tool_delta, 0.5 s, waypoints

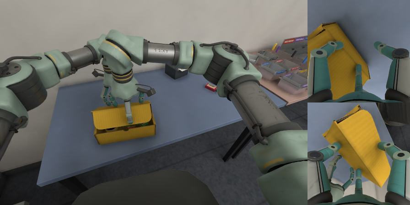R -95 379 373, -2 99 12, -75 6 -66, 99, tips 0 -57 147, 51 29 147, -50 28 147. L -166 435 491, 0 100 0, -19 0 98, 83, tips 0 50 147, 43 -25 147, -42 -24 147. Base. Camera 524, 0 69 73, 100 0 0

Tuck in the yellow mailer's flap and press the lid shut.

R492496534507487500484t500506500i492496501m508495500 L500497506500500501505t500501500i500501500m499489500 B500500500
